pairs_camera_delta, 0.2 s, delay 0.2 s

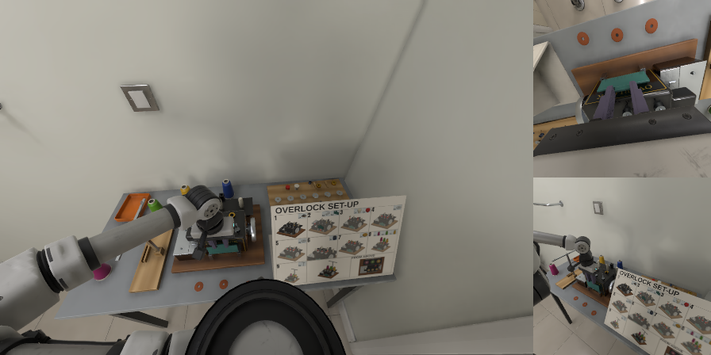R -149 214 596, 1 69 72, -100 7 -6, 27. Base. Camera 715, 0 -69 -72

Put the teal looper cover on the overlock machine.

position x=+1 y=+8 z=+10 grip=-27 | base forward=+0 left=+0 turn_left=+0.0
